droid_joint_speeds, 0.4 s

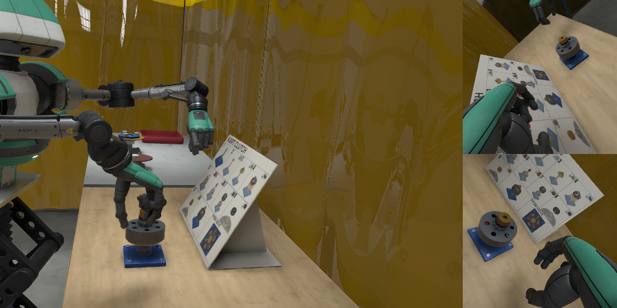R joints 79 94 -74 123 99 -53 -12, 418 -303 1015, 0 0 -100, 78 63 0, 40, tips 15 19 125, 24 74 125, 6 75 125, -10 40 66, -22 39 60. L joints 92 50 -77 90 112 -72 -42, 518 142 1063, 0 0 -100, -19 98 0, 24, tips 16 -20 107, 16 -74 107, 6 -44 74, -10 -40 66, -21 -39 60. Torso joints 284. Base. Camera 532 -1151 1337, 8 98 -20, 99 -6 9

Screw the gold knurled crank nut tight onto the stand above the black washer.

[-0.08, 0.15, -0.04, -0.32, 0.34, 0.00, -0.62, 0.58, 0.000, 0.000, 0.000, 0.000, 0.000, 0.000, 0.000, 0.000, 0.000, 0.000, 0.000, 0.000, 0.000, 0.000, 0.000, 0.00, 0.00, 0.00, 0.00, 0.00, 0.00, 0.00, 0.76, 0.000, 0.000, 0.000, 0.000, 0.000, 0.000, 0.000, 0.000, 0.000, 0.000, 0.000, 0.000, 0.000, 0.000, 0.000, 0.000, 0.000, 0.000, 0.000]
